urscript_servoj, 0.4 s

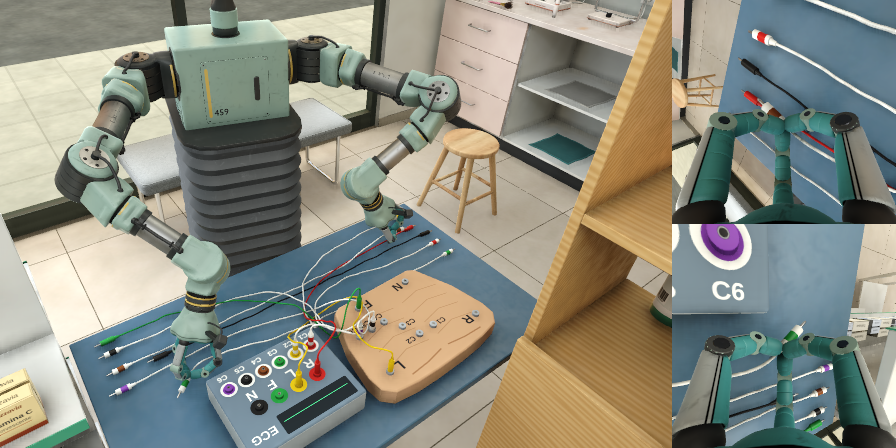R joints 86 25 -122 81 -144 76 -27, 627 -252 41, 38 -33 -86, -25 -94 25, 2, tips 0 -11 132, 6 3 129, -8 6 132. L joints 91 42 -136 122 -146 102 35, 340 359 41, -7 53 -84, 92 -29 -27, 2, tips 0 9 132, 7 -4 129, -8 -7 133. Torso joints 416. Base. Camera 1313 -240 929, -73 32 -61, 37 93 4
servoj([1.5045, 0.4424, -2.1322, 1.4184, -2.5098, 1.3315, -0.4640]) # right
rq_move(251) # right
set_thumb([0.000, -0.011, 0.132]) # right
set_index([0.006, 0.003, 0.129]) # right
set_middle([-0.008, 0.006, 0.132]) # right
servoj([1.5871, 0.7271, -2.3794, 2.1344, -2.5434, 1.7837, 0.6104]) # left
rq_move(252) # left
set_thumb([0.000, 0.009, 0.132]) # left
set_index([0.007, -0.004, 0.129]) # left
set_middle([-0.008, -0.007, 0.133]) # left
set_torso([0.416])
set_base([0.000, 0.000, 0.0000])

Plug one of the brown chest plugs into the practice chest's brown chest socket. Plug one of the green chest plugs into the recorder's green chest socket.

servoj([1.5087, 0.4442, -2.1333, 1.4255, -2.5092, 1.3355, -0.4636]) # right
rq_move(254) # right
set_thumb([0.000, -0.009, 0.131]) # right
set_index([0.005, 0.003, 0.129]) # right
set_middle([-0.004, 0.003, 0.129]) # right
servoj([1.5916, 0.7267, -2.3795, 2.1370, -2.5396, 1.7867, 0.6087]) # left
rq_move(255) # left
set_thumb([0.000, 0.002, 0.128]) # left
set_index([0.005, -0.002, 0.128]) # left
set_middle([-0.001, -0.001, 0.127]) # left
set_base([0.000, 0.000, -0.0002])
